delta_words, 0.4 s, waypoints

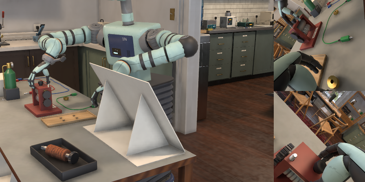R -452 376 1564, 3 100 -2, -84 1 -54, 54, tips 12 6 104, 18 72 105, 3 73 105. L -154 447 1484, 0 100 0, 99 0 -15, 50, tips 13 -7 104, 18 -70 105, 4 -70 105. Base. Camera 496, 0 25 97, 100 0 0

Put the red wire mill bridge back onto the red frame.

R right 1 up 18 cw 1 open 13t500494500i500506500m500508500 L right 0 open 1t500500500i500500500m500499500 B500500500
